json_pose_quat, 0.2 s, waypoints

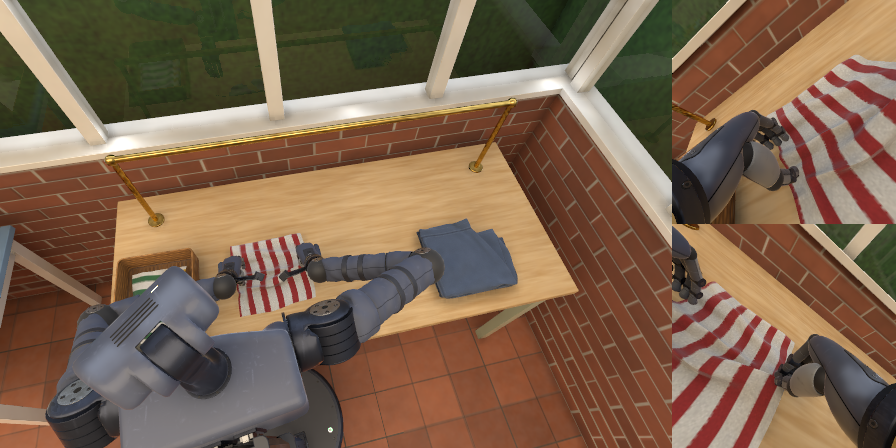R 425 -249 63, 7 7 -99, 100 -2 7, 0, tips 15 42 125, 20 50 125, 3 49 126, -13 47 122, -27 49 109. L 457 -42 42, 2 -7 -100, -99 12 -3, 42, tips 15 -18 124, 21 -75 126, 4 -75 125, -13 -76 122, -28 -78 110. Base. Camera -104 -151 1273, 46 -19 -87, -32 -95 3
{"right": {"position": [0.425, -0.249, 0.063], "rotation": [0.000, -0.713, -0.699, -0.052], "gripper": 0.000, "thumb": [0.015, 0.042, 0.125], "index": [0.020, 0.050, 0.125], "middle": [0.003, 0.049, 0.126], "ring": [-0.013, 0.047, 0.122], "little": [-0.027, 0.049, 0.109]}, "left": {"position": [0.457, -0.042, 0.042], "rotation": [0.016, 0.662, -0.749, 0.035], "gripper": 0.042, "thumb": [0.015, -0.018, 0.124], "index": [0.021, -0.075, 0.126], "middle": [0.004, -0.075, 0.125], "ring": [-0.013, -0.076, 0.122], "little": [-0.028, -0.078, 0.110]}, "base": [0.000, 0.000, 0.000]}

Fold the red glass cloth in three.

{"right": {"thumb": [0.018, 0.067, 0.114], "index": [0.020, 0.035, 0.119], "middle": [0.005, 0.042, 0.122], "little": [-0.028, 0.049, 0.109]}, "left": {"position": [0.457, -0.042, 0.032], "rotation": [0.016, 0.662, -0.748, 0.035], "thumb": [0.015, -0.019, 0.124], "ring": [-0.013, -0.075, 0.121]}}
